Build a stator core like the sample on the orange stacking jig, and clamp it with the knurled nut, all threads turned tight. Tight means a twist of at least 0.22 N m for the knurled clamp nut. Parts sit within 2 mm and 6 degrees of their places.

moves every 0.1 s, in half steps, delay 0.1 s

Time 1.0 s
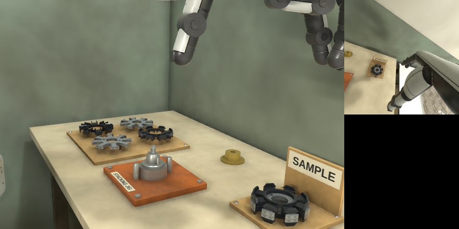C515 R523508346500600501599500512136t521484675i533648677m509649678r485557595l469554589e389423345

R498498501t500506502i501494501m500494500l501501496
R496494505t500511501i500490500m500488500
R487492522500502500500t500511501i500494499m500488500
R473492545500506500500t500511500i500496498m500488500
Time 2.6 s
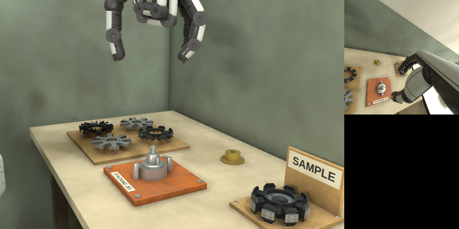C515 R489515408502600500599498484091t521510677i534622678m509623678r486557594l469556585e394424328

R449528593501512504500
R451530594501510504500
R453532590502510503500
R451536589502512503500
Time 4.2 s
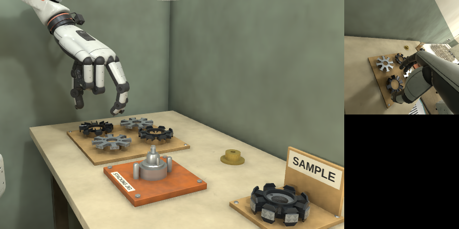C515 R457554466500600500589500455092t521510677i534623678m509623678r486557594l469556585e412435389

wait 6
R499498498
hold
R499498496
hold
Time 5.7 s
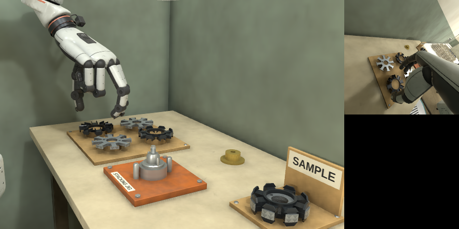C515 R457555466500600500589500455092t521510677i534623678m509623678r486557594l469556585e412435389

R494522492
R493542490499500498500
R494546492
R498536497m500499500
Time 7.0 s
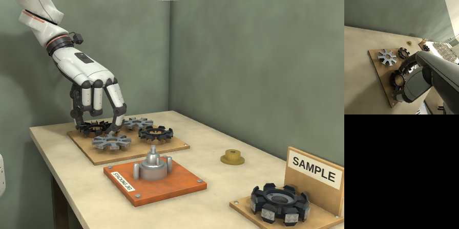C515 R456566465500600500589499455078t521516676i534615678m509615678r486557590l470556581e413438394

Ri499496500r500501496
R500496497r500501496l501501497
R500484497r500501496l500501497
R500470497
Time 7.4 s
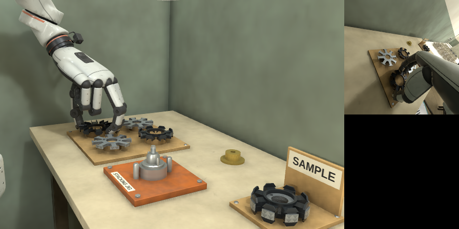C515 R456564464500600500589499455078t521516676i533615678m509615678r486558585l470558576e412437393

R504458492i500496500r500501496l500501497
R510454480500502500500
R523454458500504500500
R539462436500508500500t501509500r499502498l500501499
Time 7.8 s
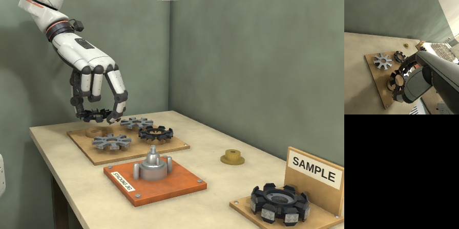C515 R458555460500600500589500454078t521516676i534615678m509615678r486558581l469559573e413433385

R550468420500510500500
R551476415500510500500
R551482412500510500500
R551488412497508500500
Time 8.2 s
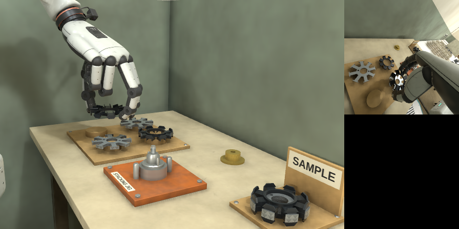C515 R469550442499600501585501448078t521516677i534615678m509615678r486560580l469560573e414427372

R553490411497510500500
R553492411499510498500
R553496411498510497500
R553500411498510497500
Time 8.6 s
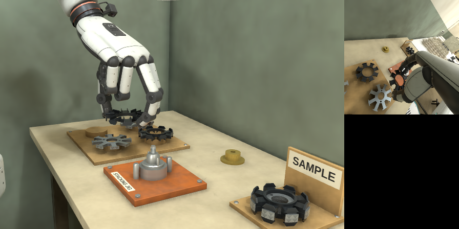C515 R481548422499600501581501442078t521516677i534615678m509615678r486560580l469560573e414424360

R551502415499508498500
R547506420499508498500
R538514437498508497500
R525524456496506498500
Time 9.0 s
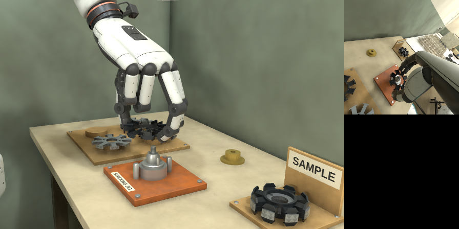C515 R490549407499600501578502438078t521516677i534615678m509615678r486560580l469560573e413423355

R512524479
R504522492
R500514497
R499508498
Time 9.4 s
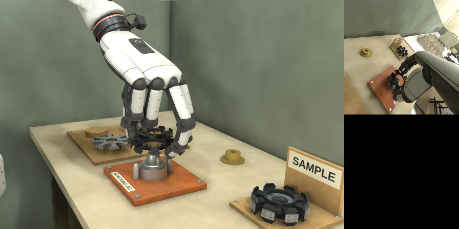C515 R493555403499600500577501437078t521516677i534615678m509615678r486560580l469560573e416424357

hold
hold
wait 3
R500500500
R498506501
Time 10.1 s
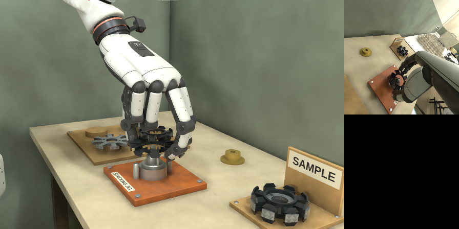C515 R493555403500600500577500436078t521516677i534615678m509615678r486560580l469560573e416424357

R498516504499502498500
R498522504497502500500
R500524500
R500522497
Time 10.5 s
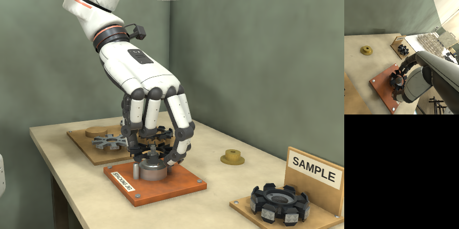C515 R493559404500600498577499436078t521516677i534615678m509615678r486560580l469560573e418425361

R501518494500500500500
R501512494
R499508496
R500504497i500498500m500498500r500501499
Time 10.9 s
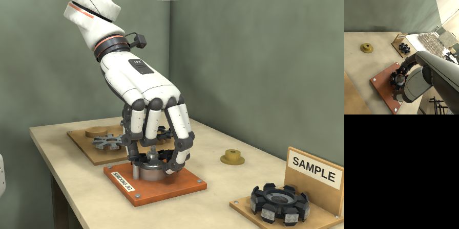C515 R493563404500600498577499436073t522517677i533611678m509611677r486560580l469560573e421426363

hold
R502500496
Rt500504500i500502500m500503501r500497510l501497508
hold
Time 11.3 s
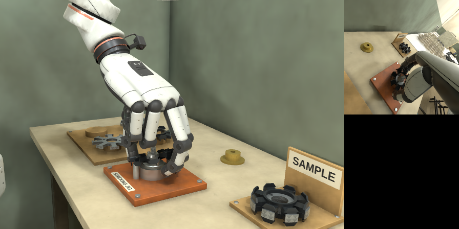C515 R493563404500600498577499436072t522517677i533611678m509610678r486559582l469558575e421426364

Rt500506500
R499498498r500500503l500500502
Rt500508500r500500503l500500502
Rr500500503l500500502
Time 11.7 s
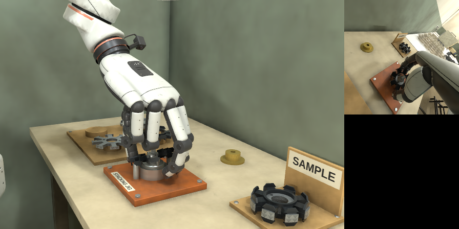C515 R492563404500600498577499436074t522518677i533612678m509612678r486558591l469557581e421426364

Rt499508499r500500503l500500502
hold
Rt500503499i500506500m500505499l501499501
R502492496t500496500i500511500m500511500l501499501
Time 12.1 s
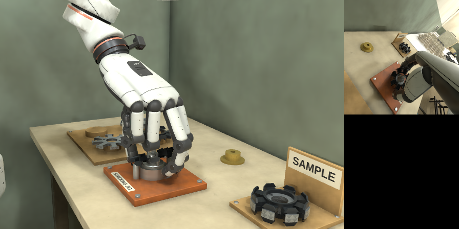C515 R492563404500600498577499436075t521518676i533614678m509614678r486557593l469556584e421426364

R502482499t500494500l501499501
R499468506500498500500t500494500
R496462521500494500500t500495500
R491464549500486500500
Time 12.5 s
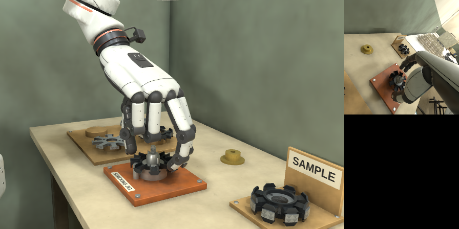C515 R492558406500600498578499437091t521511676i534623678m509623678r486557594l470555584e418425361

R488472571501480502500
R487478590501476502500
R485482596501474502500
R483486600503474500500
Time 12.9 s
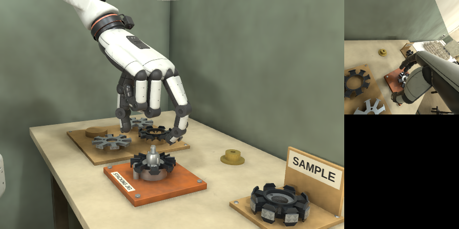C515 R489553425500600498588499452092t521510677i534623678m509623678r486557594l470555584e418426365

R483490598503474500500
R485492596503474500500
R485496596504474502500
R484498599504472502500
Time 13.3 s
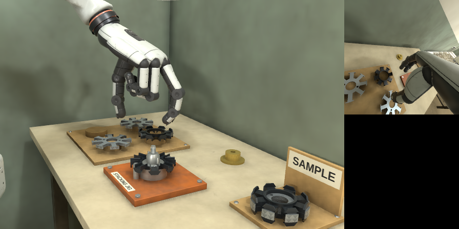C515 R486551444500600498595499468092t521510677i534623678m509623678r486557594l470555584e419428372

R483500598503472500500
R485502596504474499500
R486504588506476501500
R488506571504480502500
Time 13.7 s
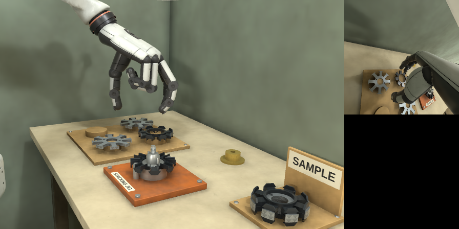C515 R482552469500600499599500489092t521510677i534623678m509623678r486557594l470555584e420433384

R493508550503486500500
R497510532
R497510520
R498506507
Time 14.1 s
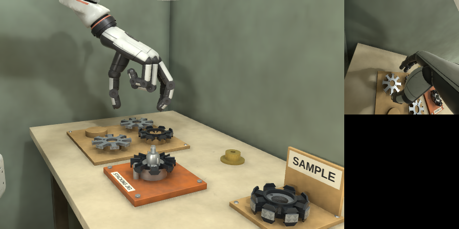C515 R481554477500600499600500496092t521510677i534623678m509623678r486557594l470555584e421436389

hold
R500498497
hold
hold
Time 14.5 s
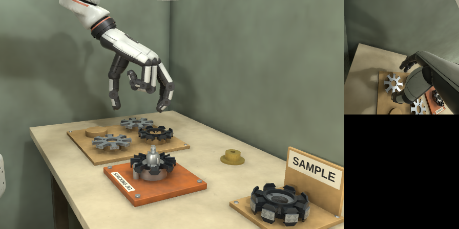C515 R481555477500600500600500496092t521510677i534623678m509623678r486557594l470555584e421436389

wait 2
R499498498500496500500t500498500i500502500m500502500
R497498500500492500500
R497500500500486500500
R496502498500478500500
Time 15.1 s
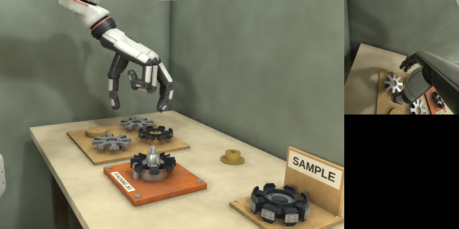C515 R481555478500600500600500500095t521508677i534625678m509625678r486557594l470555584e420436389

R496502498502472499500
R497502500503468500500
R499504498501470502500
R499502498500474500500
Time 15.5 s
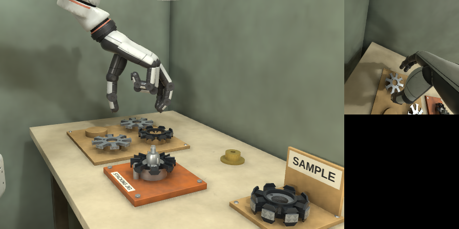C515 R480556478500600500598500522095t521508677i534625678m509625678r486557594l470555584e420434385

R499500498502480499500
R499500498503488500500
R500500497501494502500
R500500497
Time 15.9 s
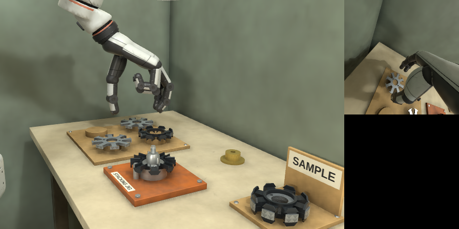C515 R480556478500600500594500535095t521508677i534625678m509625678r486557594l470555584e421432382

hold
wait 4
R499502498
R499510498
R497526500
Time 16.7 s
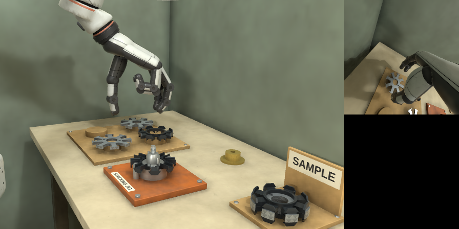C515 R480557478499600500594501535095t521508677i534625678m509625678r486557594l470555584e421432383

R497538500500500497500
R499536498
R499522498t500503500i500496500m500497500
R499512496t500505500i500494500m500495500
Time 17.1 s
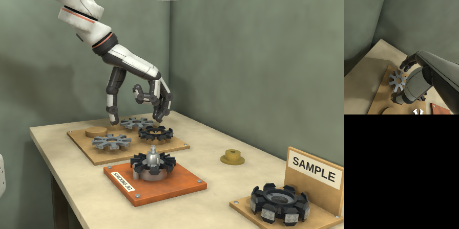C515 R480565478500600500594500535095t521508677i534625678m509625678r486557594l470555584e422435386

R499506496500500500500t500505500i500494500m500495500
Rt500505500i500494500m500495500
Rt500504500m500495500
Rt500502500i500499500m500499499
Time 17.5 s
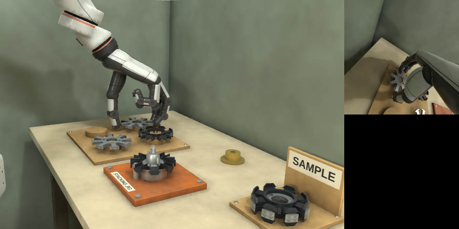C515 R480566478500600500594500535085t521513677i534618678m509619678r486557594l470555584e422435387

Rt501507500i500497500m500498499r500500497l500501497
Rt501512500i500495500m500497499r500500496l501500496
Rm500496500r500500496l501501496
Rt500512500i499493500m500494500r500500496l501501496
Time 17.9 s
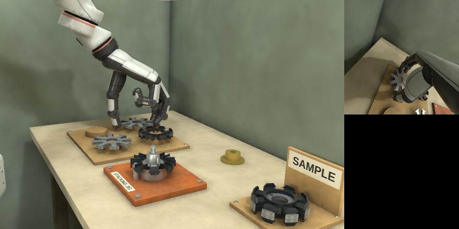C515 R480566478500600500594500535082t521515677i534618678m509618678r486557590l470556581e422435387

R500494500r500500496
R500490500t500511499r500501496l500501497
R499476498r500501496l500501497
R499460496500502500500
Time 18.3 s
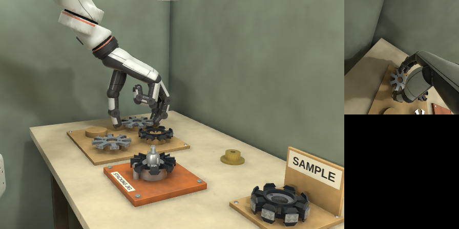C515 R480564478500600500594500535082t521514677i534617678m508618678r486558585l470558576e422434386

R500456487500510500500r499501496l500501497
R503460478500522500500
R504470469500530500500
R505478466500534500500r500502498l500501499
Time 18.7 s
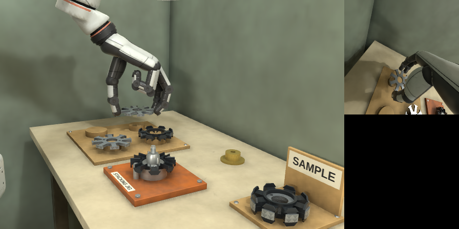C515 R480556475501600500597499524082t521514677i534617678m508618678r486559581l469559573e420432382

R505484464498536501500
R505486464498538501500
R505488464500538500500
R505490464499536498500
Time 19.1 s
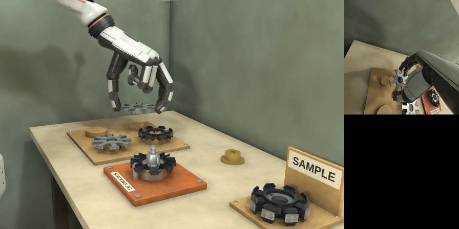C515 R482553466500600501600500493082t521514677i534617678m508618678r486560580l469560573e419431381

R506490461497538500500
R506492461498538501500
R506492461498538501500
R507492462497536500500
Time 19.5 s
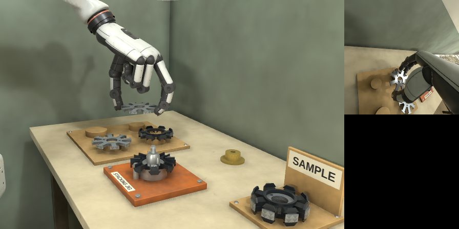C515 R483551458500600501593500464082t521514677i534617678m508618678r486560580l469560573e420432381

R509494461497536500500
R507496460498538501500
R507494460498538501500
R506494461500536500500
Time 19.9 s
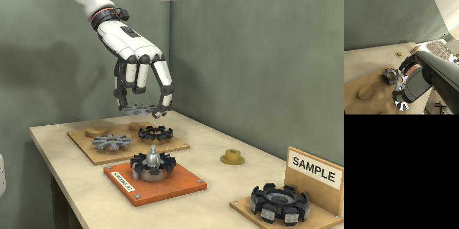C515 R484550451500600500582500442082t521514677i534617678m508618678r486560580l469560573e421432382

R506494461500536500500
R507494460498538501500
R507496460498538501500
R506498461498536501500
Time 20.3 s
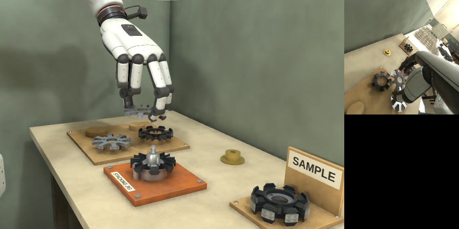C515 R486549441500600501559501419082t521514677i534617678m508618678r486560580l469560573e424433382

R507496460497536500500
R507496460497538500500
R506498461500538500500
R506498461500536500500
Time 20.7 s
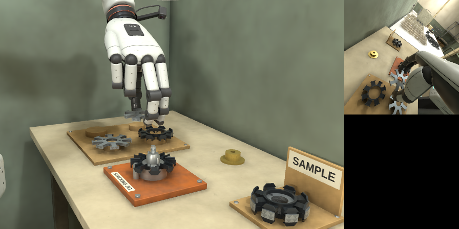C515 R487548433500600500534500406082t521514677i534617678m508618678r486560580l469560573e427434382

R507496460498536501500
R506498461498536501500
R506498461500536500500
R506498461500536500500
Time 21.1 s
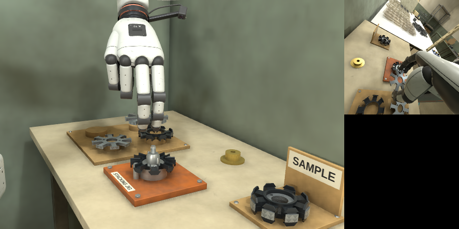C515 R489548424500600500506500400082t521514677i534617678m508618678r486560580l469560573e431434381

R507498460498536501500
R505500459498536501500
R505502459500536500500t502512500r499501499
R506500461500536500500
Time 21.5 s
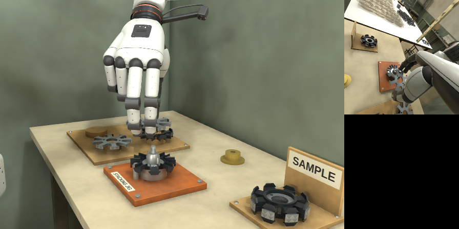C515 R490549416500600500478500402082t521514677i534617678m508618678r486561580l469560573e435435379

R506500461500538500500
R506502461500536500500
R506506461500534500500
R505508464500534503500
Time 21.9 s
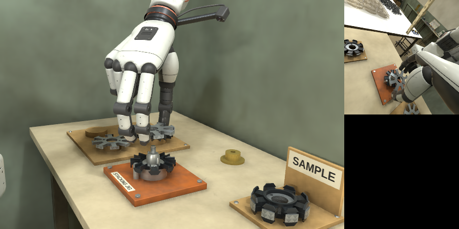C515 R492550407500600500451500413082t522514677i534617678m508618678r485561580l469560573e439435375

R502514473500530503500
R501520484500522500500t499512499m501495499
R498522491500512500500
R499520496500506500500
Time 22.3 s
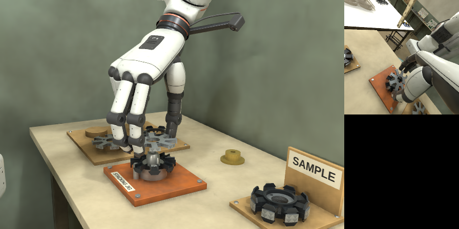C515 R492554404499600500437500422082t522514677i534617678m509618678r485561580l469560573e442436375

R500510497
R499502498
hold
hold
R499498498
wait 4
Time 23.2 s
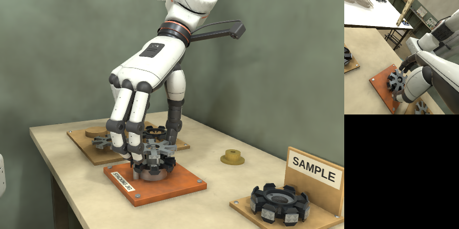C515 R493556404499600500436499423082t521515677i534617678m509618678r485561580l469560573e443437375

R499500498
R500502497t502512499
R500510497501500502500
R500516497
R500518497501500502500
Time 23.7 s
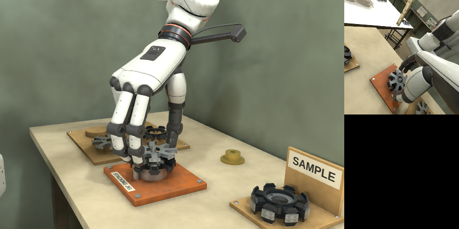C515 R493559404499600500436499423082t522515677i534617678m509618678r485561580l469560573e445438376

R499516498
R499512498
R498508497
hold
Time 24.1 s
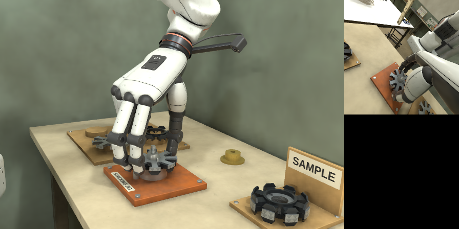C515 R493562404498600500436499423082t522514676i534617678m509618678r485561580l469560573e446439377

R499500498
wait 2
Rt500509500i499495500m500496500
Rt500503500i500498500m500499500
Rt500499500i500501500m500501500
Rt500499500i500501500m500501500
Rt500498500i500502500m500502500
Rt500498500i500502500m500502500
Rt500495500i500506500m500505500r500499502l500499502
Rm500505500l500500504
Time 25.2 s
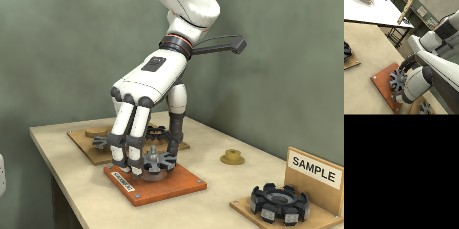C515 R493562404498600501436499423090t522510677i534622678m509622678r485560580l468559573e446439377

Rr500497508l501498505
Rr500498505l502497508
hold
R499494498r500500503l501498504
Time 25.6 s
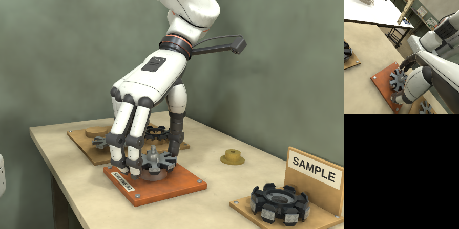C515 R493562404498600501436499423096t522507677i534625678m509625678r485558587l470556581e446439377

R499486498l500500502
R499466498r500500503l500500502
R497450500r500500503
R492450509r500500503
